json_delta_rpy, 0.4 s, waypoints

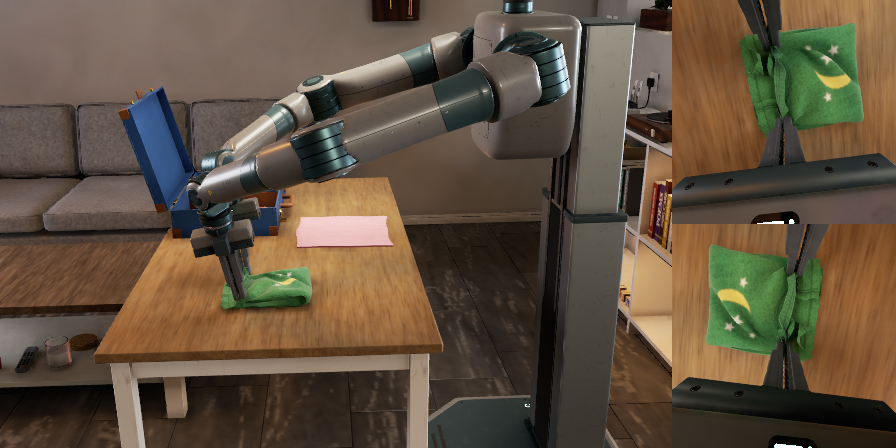R 678 -31 34, -17 15 -97, 99 1 -17, 4. L 677 106 34, -17 -14 -97, -98 0 18, 4. Base. Camera 472 1636 701, -1 -95 -32, -100 2 -2

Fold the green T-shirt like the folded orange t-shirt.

{"right": {"position": {"x": 15.2, "y": 0.0, "z": -0.6}, "rotation": {"roll": 0.0, "pitch": -1.5, "yaw": 0.0}, "grip": 0.24}, "left": {"position": {"x": 17.0, "y": 0.5, "z": -0.6}, "rotation": {"roll": -0.1, "pitch": -1.5, "yaw": 0.0}, "grip": 0.24}, "base": {"forward": 0.0, "left": -0.1, "turn_left": 0.0}}
